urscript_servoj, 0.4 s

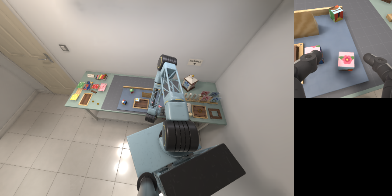R joints 23 87 17 134 29 -97 93, 479 -146 116, 57 -58 -59, -71 -70 0, 85, tips 0 -55 176, 30 122 160, 0 53 178, -30 125 157. Torso joints 835. Base. Head -22 57. Camera 5 177 1153, 50 -20 -84, -37 -93 0
servoj([0.4031, 1.5105, 0.2881, 2.3326, 0.4991, -1.6849, 1.6267])
rq_move(113)
set_thumb([0.000, -0.055, 0.176])
set_index([0.030, 0.122, 0.160])
set_middle([0.000, 0.053, 0.178])
set_ring([-0.030, 0.125, 0.157])
set_torso([0.835])
set_base([0.000, 0.000, 0.0000])
set_head([-0.3817, 0.9990])

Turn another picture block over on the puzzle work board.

servoj([0.4032, 1.5599, 0.2667, 2.3026, 0.4904, -1.7206, 1.6525])
rq_move(112)
set_thumb([0.000, -0.056, 0.176])
set_index([0.030, 0.126, 0.155])
set_base([0.000, 0.000, 0.0004])
